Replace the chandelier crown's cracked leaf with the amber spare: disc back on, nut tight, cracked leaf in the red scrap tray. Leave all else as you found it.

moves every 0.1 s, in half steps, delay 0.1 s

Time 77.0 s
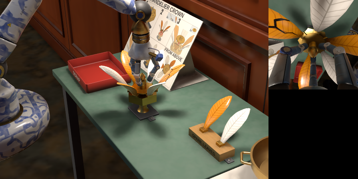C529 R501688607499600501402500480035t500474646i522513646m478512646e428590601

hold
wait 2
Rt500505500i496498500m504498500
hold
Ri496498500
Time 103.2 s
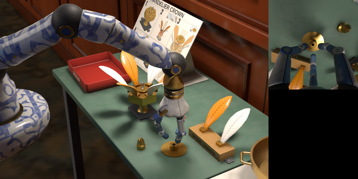C529 R526703550502600500462501592042t500470646i525514646m476514646e450602544

R483400521499512482500t500485500i515509500m485509500
R481402532501514480500
R474408541500514478500
R470416552500516478500
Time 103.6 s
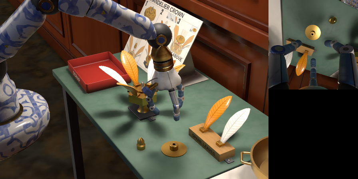C529 R523684554515599499470506595076t500454646i539523646m461523646e439589547

R467428566502516475500t500499500
R466440577504516473500
R466458587504516475500
R469472594504516475500
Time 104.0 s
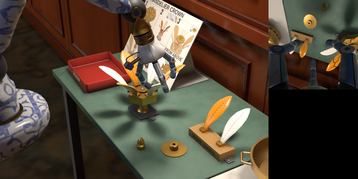C529 R516668568534594497484509598080t500452646i541524646m459524646e422576556

R478486599504514475500
R485500602506514475500
R495512604506512477500
R506520598507510479500e515512544
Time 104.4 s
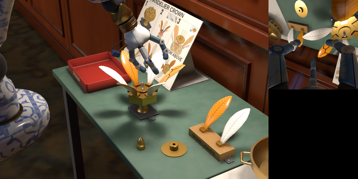C529 R511665592553584494498508600080t500452646i542524646m459524646e413572570

R520530584505510483500e532520545
R532536568506508485500e540526548
R531532539504504489500
R523524514503502493500
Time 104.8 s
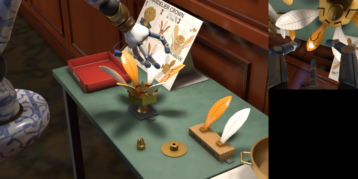C529 R516671609562578494505504600080t500452646i542524646m459524646e420577579

R512512500
hold
hold
hold
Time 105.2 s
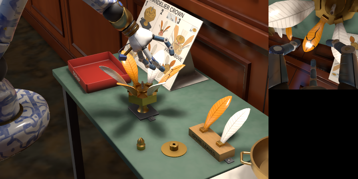C529 R518674610564577494506503600080t500452646i542524646m459524646e422578580

hold
R508508497
R516520497
R522530496
R524532496
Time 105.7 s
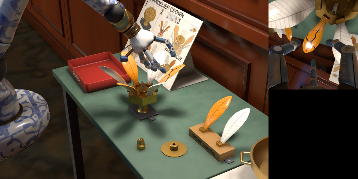C529 R520676609564577494506503600080t500452646i542524646m459524646e424579581

R524528496
R518522497
R510512498
hold
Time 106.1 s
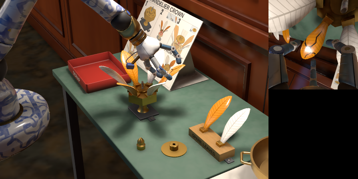C529 R525682609564577494506503600080t500452646i542524646m459524646e429583583

hold
hold
Rt500506500i495497500m505497500
Rt500511500i490494500m509494500
Rt500512500i490494500m510494500
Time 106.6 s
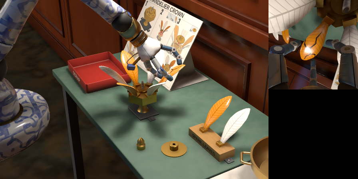C529 R525683609564577494506503600071t500457647i538522646m462522646e429583583

Rt500503500i496498500m504498500
Rt500504499i494496499m505497499
Rt500508498i489492497m509494498
R500498500500500498500
R496496501499500496500t500513497i487490496m510493497
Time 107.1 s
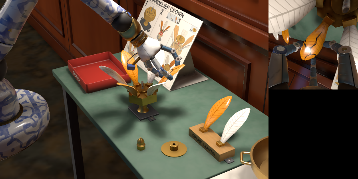C529 R525683609564577494506503600062t500460647i534520646m469519646e429583583

R494492501501500494500
R494490501500502490500i491490497
R494490499499500492500t500512497i493490498m506492498
R496488501
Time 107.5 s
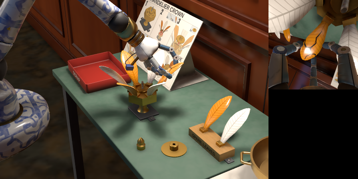C529 R524681609568573494506502600059t500460647i531520646m471519646e427582586

R500490498
R500494500i493489497
hold
Ri494488497m505492498
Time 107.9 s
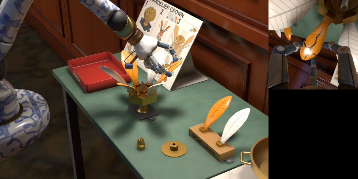C529 R524679609569572494506503600059t500459647i531520646m471518646e425581585

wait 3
R500500498
Ri495488497m504492498
hold
hold
R500490500
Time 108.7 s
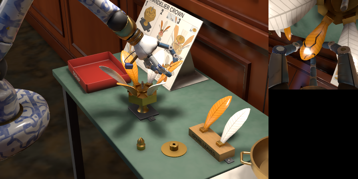C529 R524679609569572494506502600059t500459647i531519646m470517646e425581585

R500478498
R500470498
R500464498
R500452502i495490498m503492499
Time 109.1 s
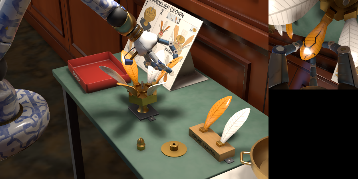C529 R524675609569572494506503600059t500458647i531518646m470517646e424580584

R497438505
R480426515501504506500
R463422531504506513500
R445432550507506519500
